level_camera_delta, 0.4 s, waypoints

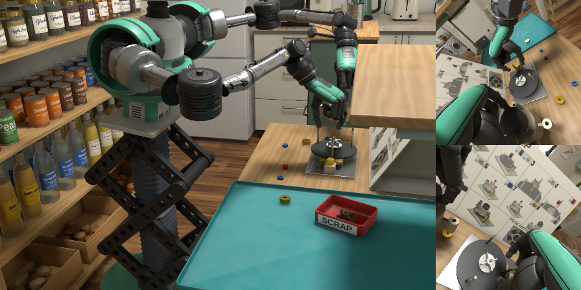R 283 444 1150, 1 100 -1, 93 -1 -38, 22, tips 15 20 124, 15 72 125, 7 44 72, -10 40 62, -22 39 57. L 355 409 1311, 0 100 0, 8 0 100, 27, tips 15 -18 124, 15 -75 125, 6 -45 63, -10 -43 56, -22 -42 51. Base. Camera 558, -2 39 92, 100 5 0

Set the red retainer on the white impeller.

R420518466500497500501t500500500i500500501m500500502r500500503l501500502 L499499499500500500485t501476494i503523494m500500500r500500500l501500500 B500500500
